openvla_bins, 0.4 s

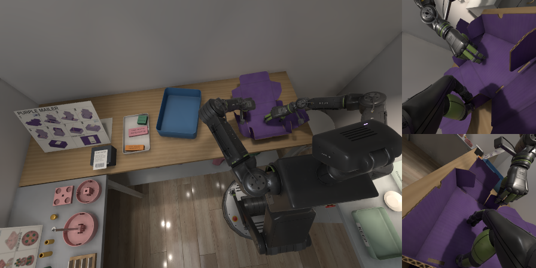R 472 -87 1247, 2 36 93, -100 1 1, 75, tips 15 0 124, 24 90 125, 6 91 125, -10 41 65, -21 40 58. L 289 -159 1229, -5 4 100, -98 18 -6, 0, tips 14 -38 124, 21 -51 126, 7 -51 125, -10 -40 59, -21 -40 53. Base. Camera 1130, -3 -41 -91

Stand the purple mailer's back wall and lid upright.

128 128 128 128 128 128 196 128 128 128 128 128 128 128 128 128 128 128 128 128 128 128 133 147 118 164 123 131 0 128 128 128 129 127 129 128 128 128 128 127 127 128 127 127 128 128 128
